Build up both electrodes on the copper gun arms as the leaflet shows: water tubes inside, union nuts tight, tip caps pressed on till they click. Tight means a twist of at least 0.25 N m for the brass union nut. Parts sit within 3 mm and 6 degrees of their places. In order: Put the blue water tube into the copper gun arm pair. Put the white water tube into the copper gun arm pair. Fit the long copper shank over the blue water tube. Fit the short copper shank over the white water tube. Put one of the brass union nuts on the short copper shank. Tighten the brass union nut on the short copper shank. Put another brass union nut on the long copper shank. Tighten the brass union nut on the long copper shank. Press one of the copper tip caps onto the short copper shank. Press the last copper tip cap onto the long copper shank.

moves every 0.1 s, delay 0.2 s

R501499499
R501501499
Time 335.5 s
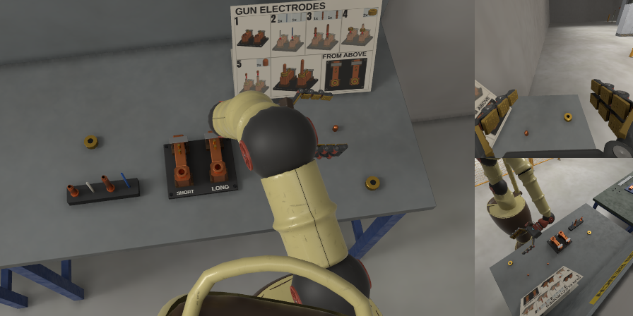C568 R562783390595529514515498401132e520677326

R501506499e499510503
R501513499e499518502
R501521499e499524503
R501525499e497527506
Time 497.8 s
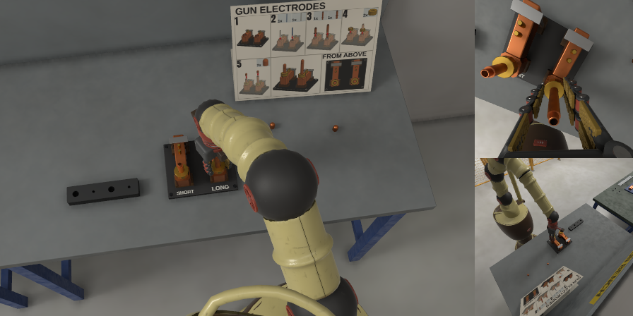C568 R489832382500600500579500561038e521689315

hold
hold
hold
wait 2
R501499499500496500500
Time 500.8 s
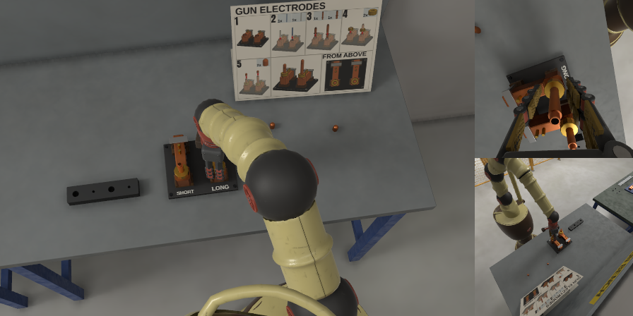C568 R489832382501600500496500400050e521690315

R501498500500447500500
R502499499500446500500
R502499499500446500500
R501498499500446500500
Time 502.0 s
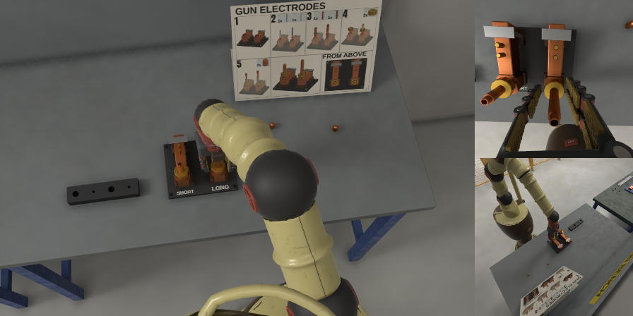C568 R489832382501600500597499524050e521690315

hold
hold
hold
hold
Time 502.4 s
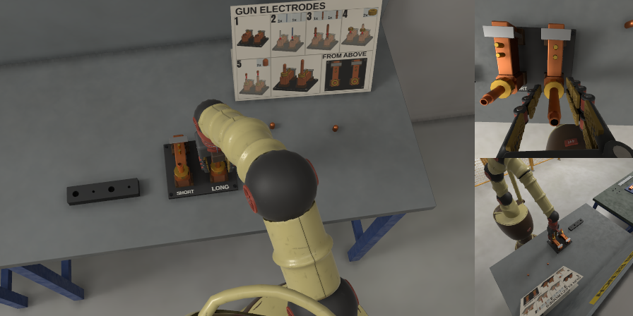C568 R489832382501600500597499524050e521690315

hold
hold
hold
hold
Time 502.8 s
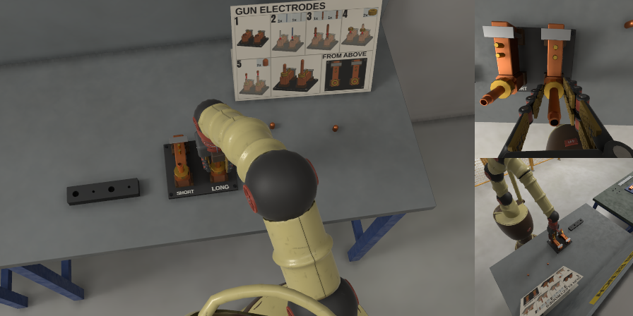C568 R489832382501600500597499524038e521690315

hold
R501498499500503500500
R501498499500521500500
R501498499500541500500
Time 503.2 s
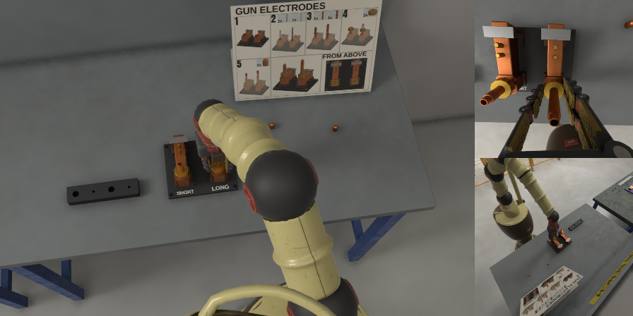C568 R489832382501600500597499524038e521690315

R501498499500552500500
R501498499501554500500
R501498499501554500500
R500498499500554500500
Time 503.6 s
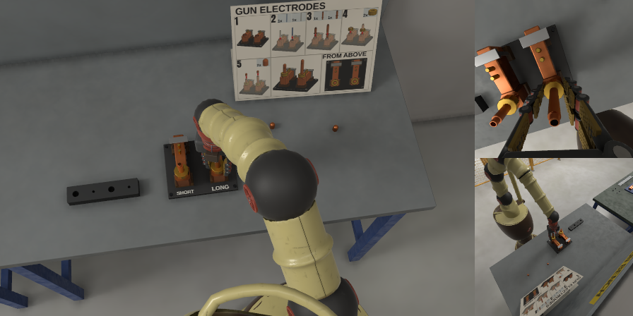C568 R489832382501600500597499475038e521690315

R500498499500554500500
R500498499500554500500
R500498500501554500500
R500498500501554500500
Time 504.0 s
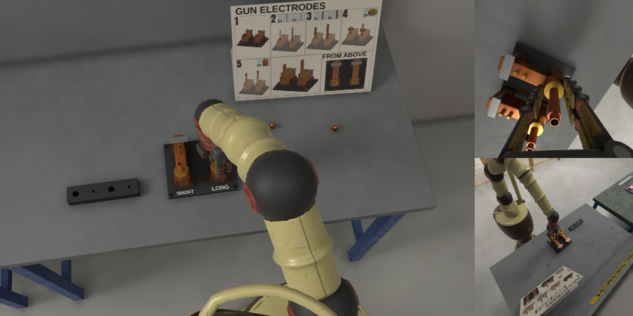C568 R490832382501600500551499414038e521690315

R500498500501554500500
R500498500501554500500
R500498500501554500500
R500498500501554500500
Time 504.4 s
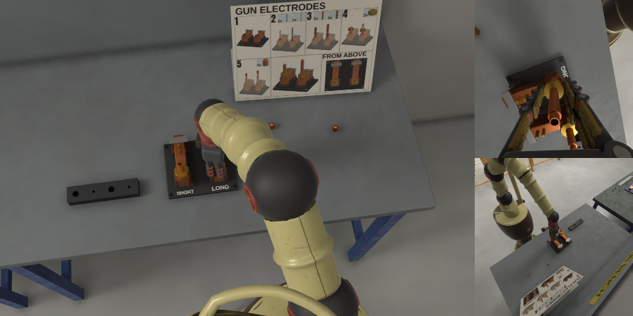C568 R490832382501600499476499403038e521690315

R500498500501554500500
R500498501501554500500
R500498501501554499500
R500498501501554499500
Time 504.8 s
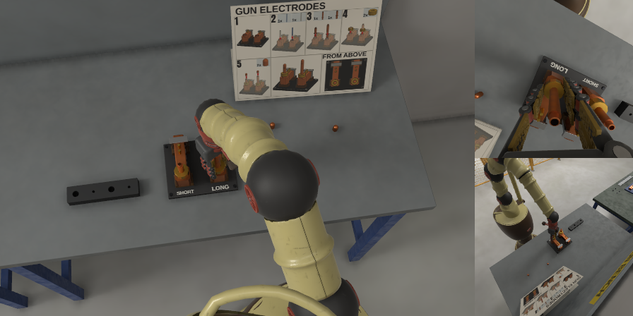C568 R490833382500600499414499448038e522690315

R500498501501554499500
R501498501501554499500
R501498501500553499500
R501498501500553499500
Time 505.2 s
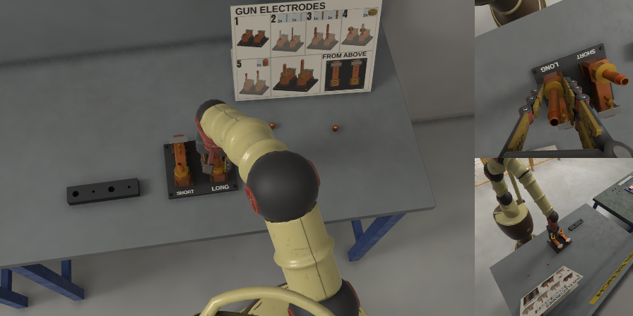C568 R489833382499600500403499524038e522690315

R501498501500554499500
R501498501500554499500
R501498500500554500500
R501498500500554500500
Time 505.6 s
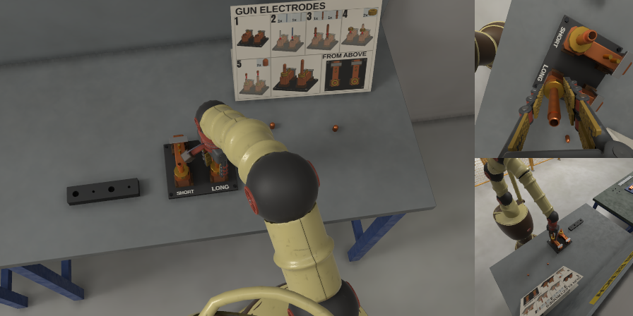C568 R489833382500600500447499585038e522690314

R502498500500554500500
R502498500500554500500
R501498499500500500500
hold
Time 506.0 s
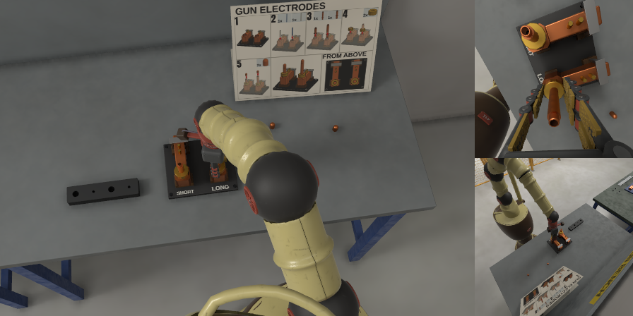C568 R489833382500600501522499598038e522690314

hold
hold
hold
R502498500501501500500
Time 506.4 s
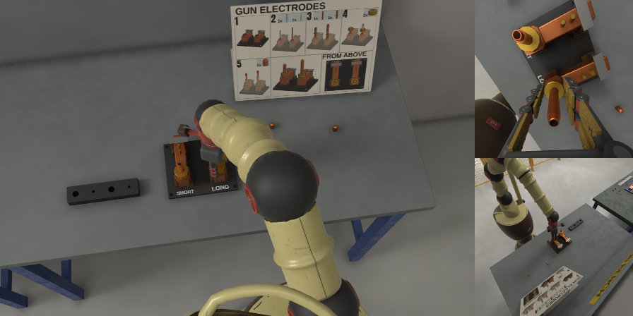C568 R489833382500600500523500597038e522690314

R502498500501514500500
R502498500501527500500
R502499499500523500500
hold
hold
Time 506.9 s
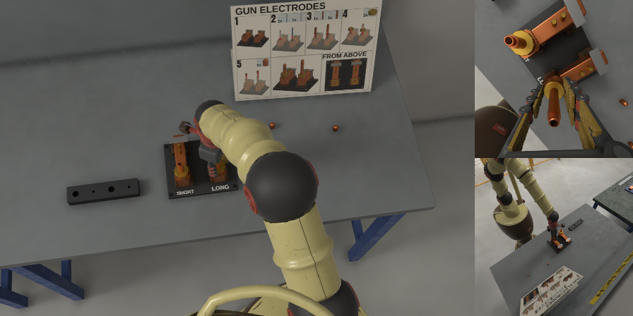C568 R489833382500600501540499592038e522690314

R501499499500503500500
hold
hold
hold
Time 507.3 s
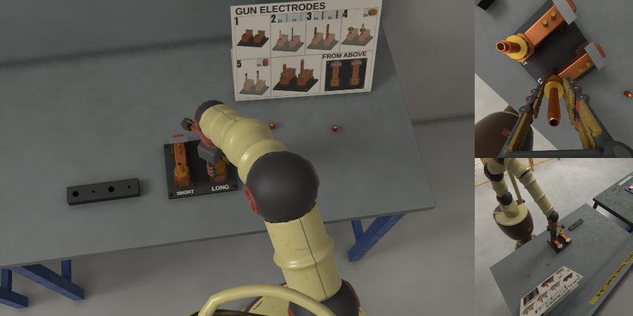C568 R489833382500600501546499589038e522690314

hold
R501499499500511500500
R501499499500520500500
R501499500500517500500
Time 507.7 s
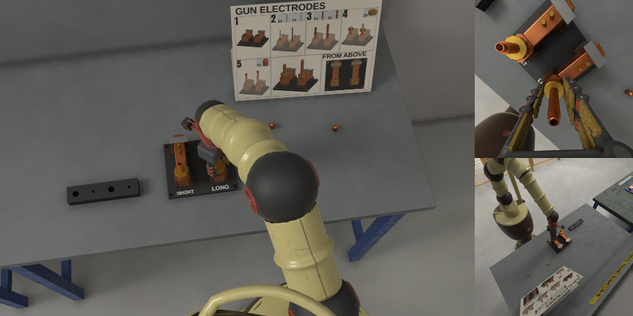C568 R489833382500600500548500588038e522690314

hold
hold
hold
R501498500501501500518
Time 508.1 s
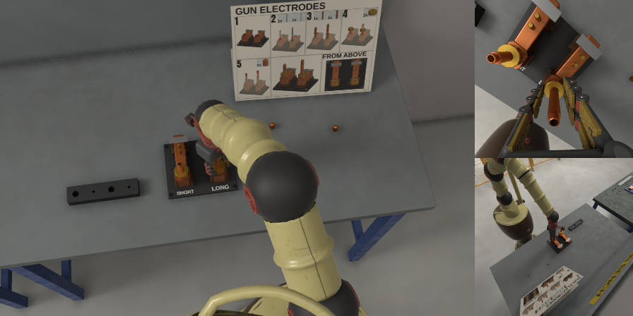C568 R489833382500600500563500578038e522690314

hold
hold
hold
R501499499500501500500
hold
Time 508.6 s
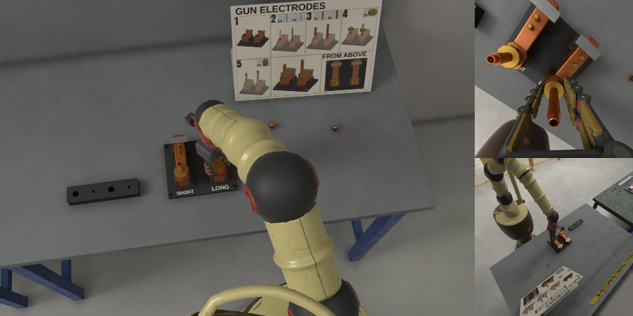C568 R489833382500600500563499577041e522690314

hold
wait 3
R502488499500500500480
R502476499
R501466500
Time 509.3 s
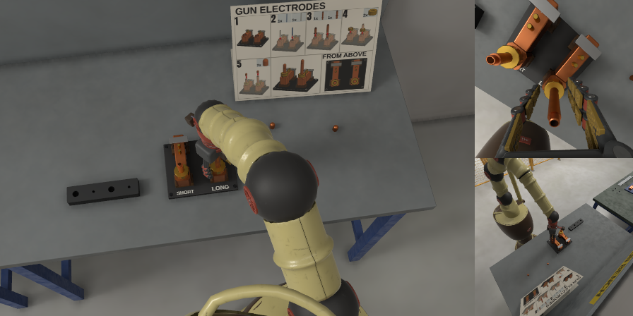C568 R489833382500600500564499577056e522690314

R500463500
R498464503501500501500
R496468510502501502500
R491476526505503506500
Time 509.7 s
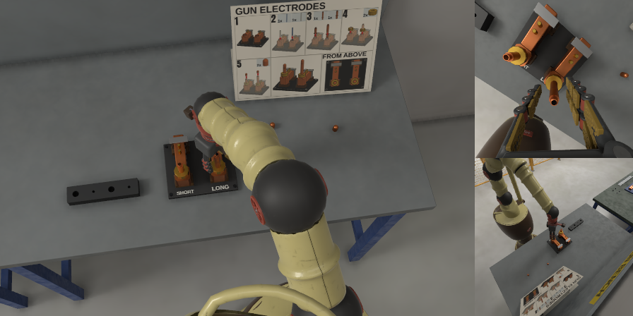C568 R489821382500600501564499577046e524686308

R489485541508505510500
R503495548511506512500
R523504546512507512500
R539510536512507512500
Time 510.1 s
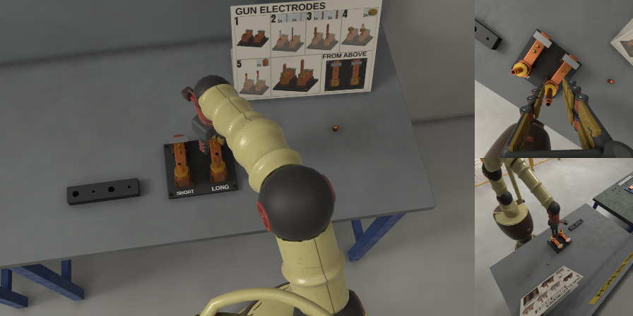C568 R485811392492599508567499574036e526684307

R547514527513506512500
R551518520514506511500
R552520516514507510500
R552523513514507510500
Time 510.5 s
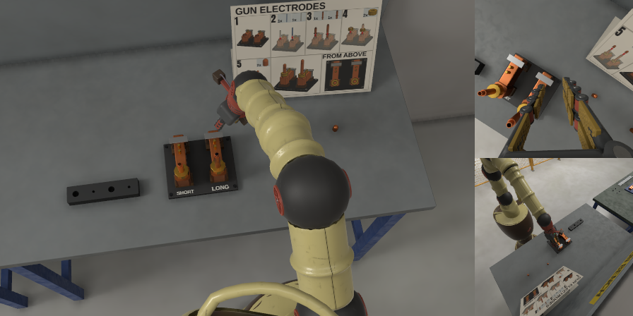C568 R497815408477594524573501568036e534686311

R552525511514507509500
R550528509514507509500
R545529508514507508500
R531529506511506506500
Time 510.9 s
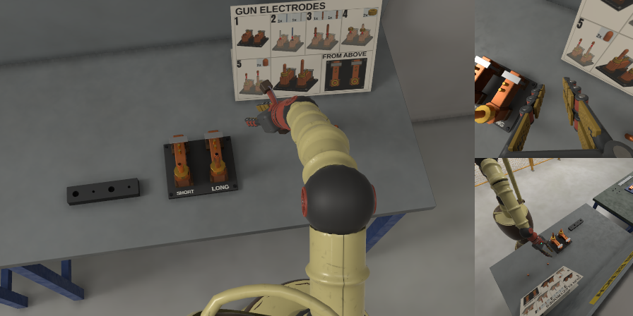C568 R518824415466583544579500561036e544694310

R516525505508504503500
R505514502504503501500
R501505499
hold
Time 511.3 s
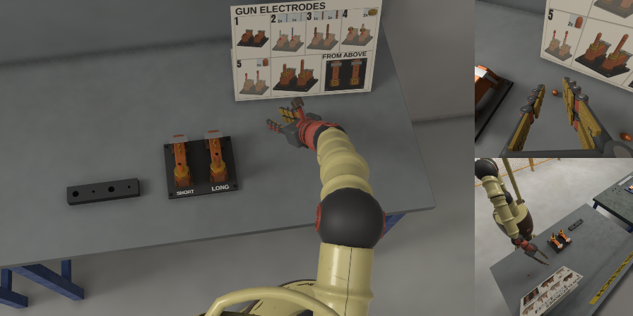C568 R531836419462572558583500555036e550711307

hold
hold
hold
R499499499
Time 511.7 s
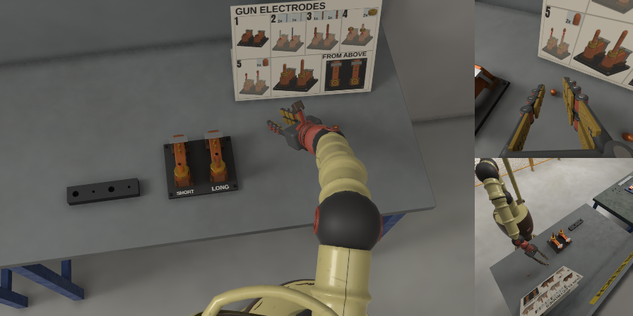C568 R532838419462571559584499554036e550712307

R498499499
hold
hold
hold
R498508501
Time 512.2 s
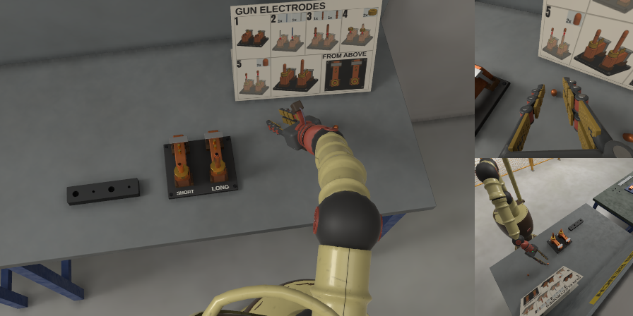C568 R531838419463571559584499554036e550712307

R497518504
R495525506
R495523507
R496519504
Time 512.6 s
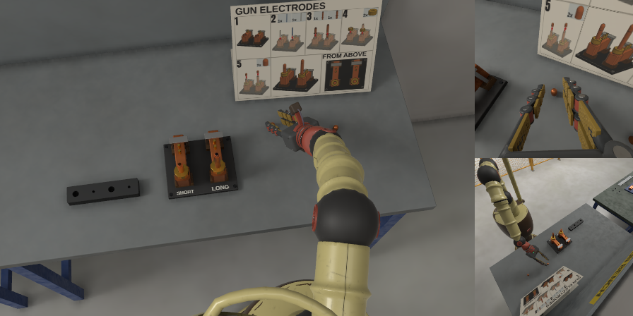C568 R530843420463572559584500554036e549715309

R498513502
R499506500501500501500
hold
R500500498500500500500
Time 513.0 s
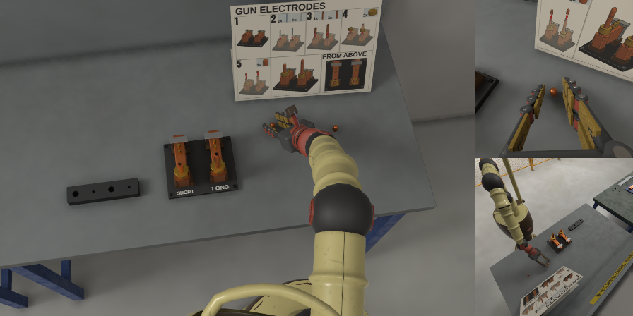C568 R529851423462571559584500554036e549722314

hold
R499499498500500500472
hold
R500499499
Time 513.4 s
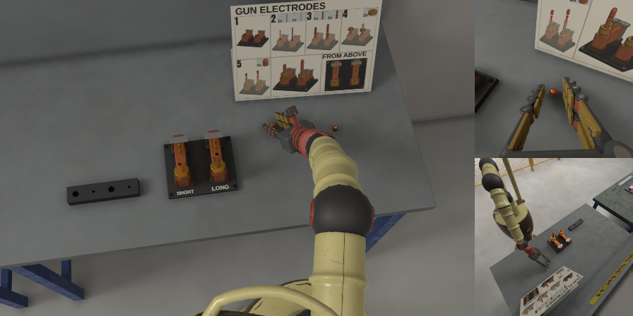C568 R529851423462571559584499554036e549723314

hold
hold
hold
hold
hold
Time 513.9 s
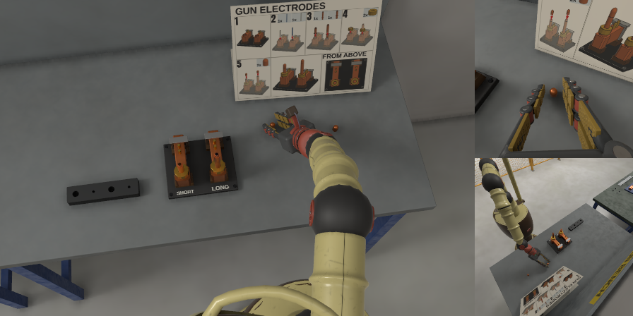C568 R529851423462571559584500554036e549723314

hold
R499498498
hold
hold
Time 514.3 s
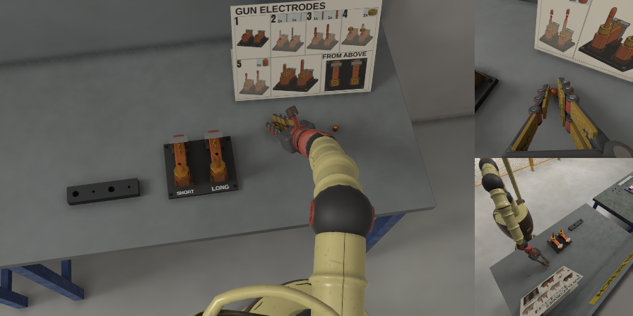C568 R529851423462571559584499554015e549723313

hold
hold
hold
hold
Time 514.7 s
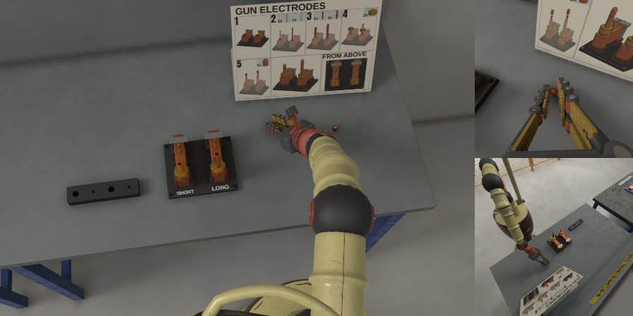C568 R529851423462571559584500554014e549723314

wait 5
R500497499
hold
hold
hold
R499488498
R496477496
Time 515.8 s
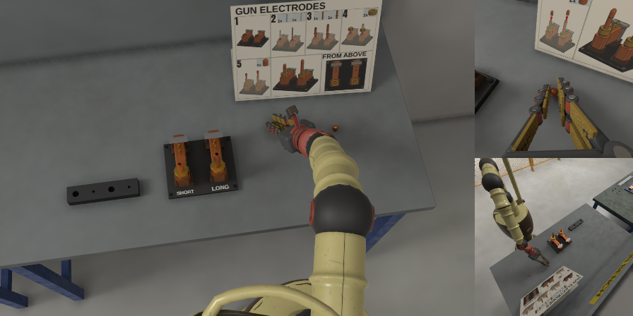C568 R529851423462571559584500554014e549723313

R487466490500498500500
R476462483500497500500
R468460479500497500500
R464462476499496500500
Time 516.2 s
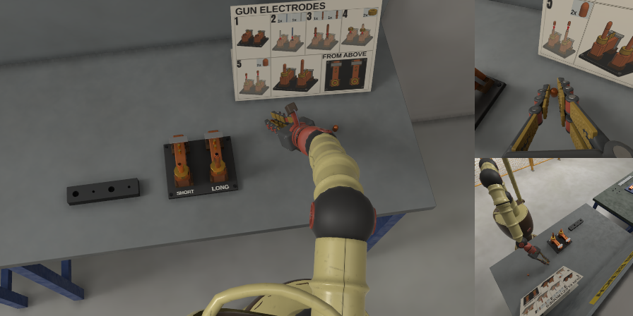C568 R527843421461571559584500555014e548717310

R462465475499496500500
R461467474499496500500
R461468474500496501500
R461468473500496501500
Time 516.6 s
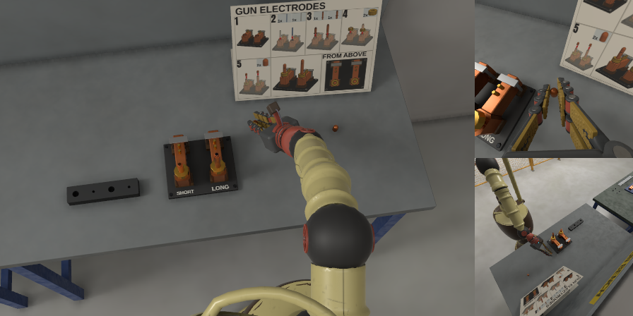C568 R515829413460571558582499558014e544705298

R460470473500496501500
R459471473499496500500
R459473472499496500500
R459474472500496501500
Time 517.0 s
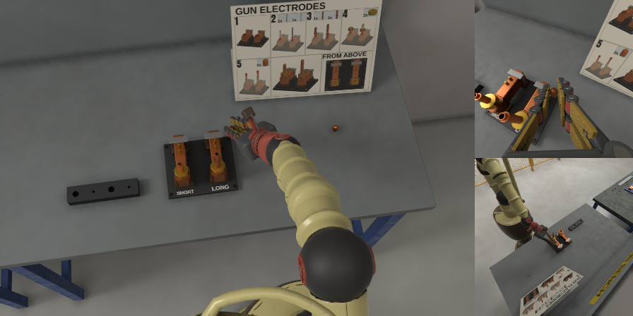C568 R497815401457571556579499562014e542696286

R458477471500496501500
R457480470
R457490471499497500500
R461500473499496501500
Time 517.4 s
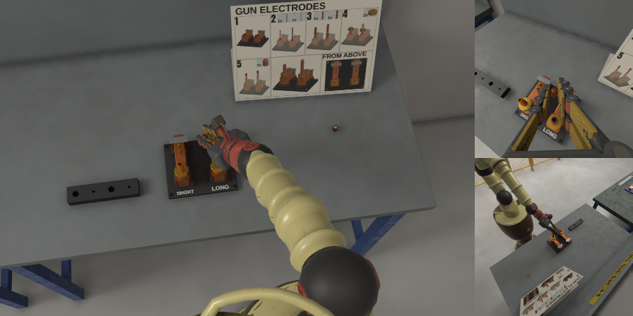C568 R482806391455571555576499564014e541689277

R475512483
R491517492500498501500
R500513497
R502504499
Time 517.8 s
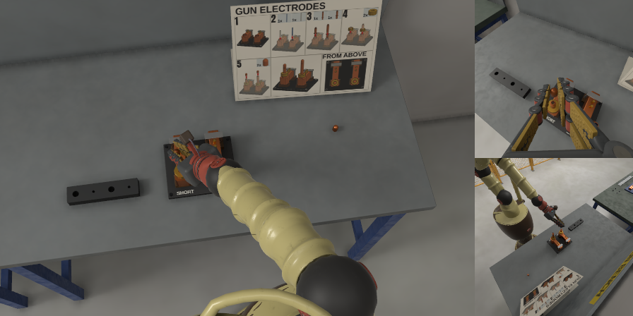C568 R465804379453571552574499567014e540688275

hold
hold
hold
hold
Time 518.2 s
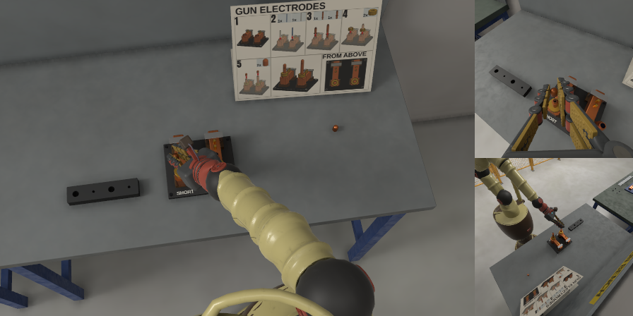C568 R464808378452571552573499568014e540692275

R503498500
hold
hold
R502499500
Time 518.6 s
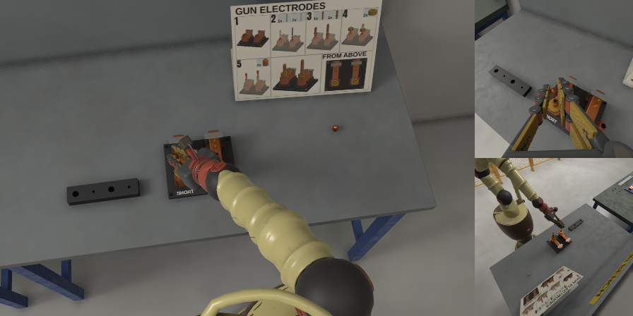C568 R464809378452571552573499568014e540692275

hold
hold
R503504498
R505510496
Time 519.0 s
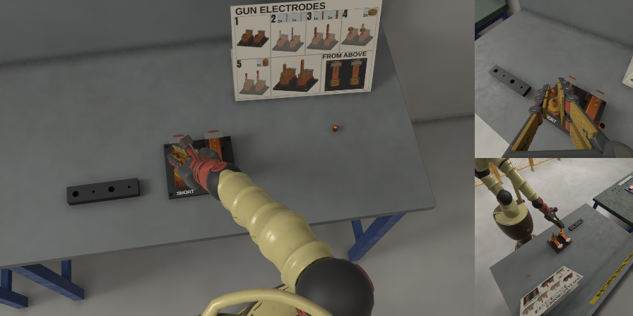C568 R464809378452571552573499568014e540692275

R505512496500500501500
R504509497
R503508498
R502507498
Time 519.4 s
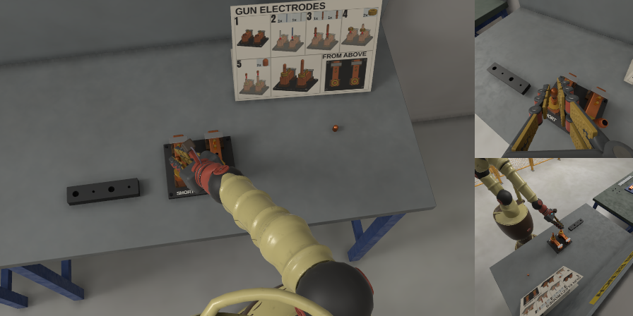C568 R465812377452571552573500568014e540696274

R502505499
R502504499
R502503499
hold
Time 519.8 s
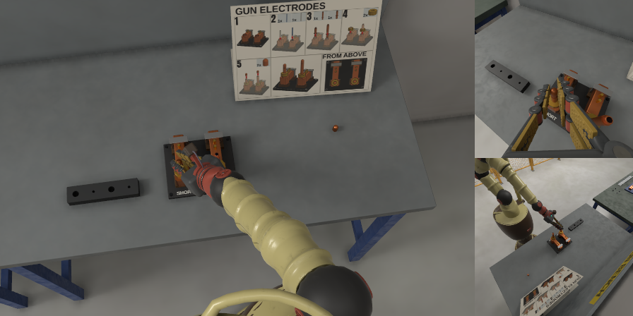C568 R466816377452571552573500568014e541699273

R501498500
hold
hold
R502501499
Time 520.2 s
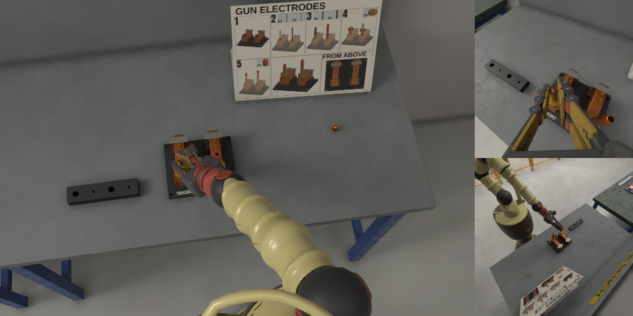C568 R466817377452571552573500568014e541700273

R502503499
R502504500
R502506499
R501509499
